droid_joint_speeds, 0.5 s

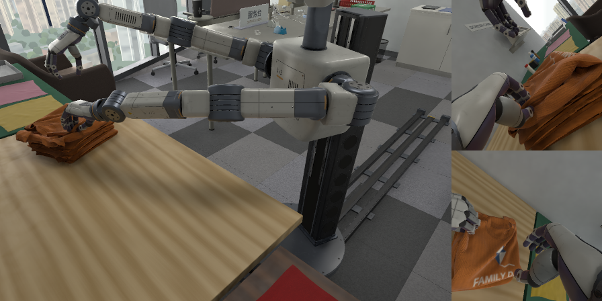R joints 106 33 -86 35 94 -70 -12, 766 -367 1028, 4 -3 -100, 97 24 3, 46, tips 15 16 124, 21 77 125, 4 78 125, -13 78 122, -27 80 109. L joints 94 -17 -118 26 136 -12 -29, 774 -224 895, 45 -31 -84, -51 68 -53, 1, tips 16 -40 123, 21 -57 125, 4 -55 125, -12 -52 122, -27 -54 109. Torso joints 537. Base. Camera 683 783 1387, -33 -77 -55, -92 40 0

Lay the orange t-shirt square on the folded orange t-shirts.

[0.00, 0.00, 0.00, 0.00, 0.00, 0.00, 0.00, 0.51, 0.000, 0.000, 0.000, 0.000, 0.000, 0.000, 0.000, 0.000, 0.000, 0.000, 0.000, 0.000, 0.000, 0.000, 0.000, 0.14, 0.07, -0.23, 0.23, 0.00, 0.19, 0.28, 1.00, 0.000, 0.000, 0.000, 0.000, 0.000, 0.000, 0.000, 0.003, -0.001, 0.000, 0.000, 0.000, 0.000, 0.000, 0.000, 0.000, 0.000, 0.000, 0.000]
